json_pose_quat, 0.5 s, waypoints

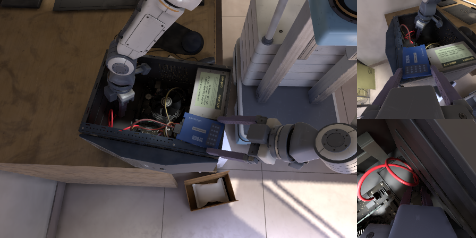R 445 -777 28, 17 -28 -94, -78 -62 5, 20. L 563 -484 182, -25 -73 -64, -95 32 0, 69. Camera 721 -540 728, -34 -6 -94, -5 100 -5
{"right": {"position": [0.445, -0.777, 0.028], "rotation": [0.094, 0.891, -0.423, 0.138], "gripper": 0.020}, "left": {"position": [0.563, -0.484, 0.182], "rotation": [0.346, 0.528, -0.736, 0.247], "gripper": 0.069}}

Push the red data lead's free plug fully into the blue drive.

{"right": {"rotation": [0.093, 0.891, -0.423, 0.138], "gripper": 0.000}, "left": {"gripper": 0.059}}
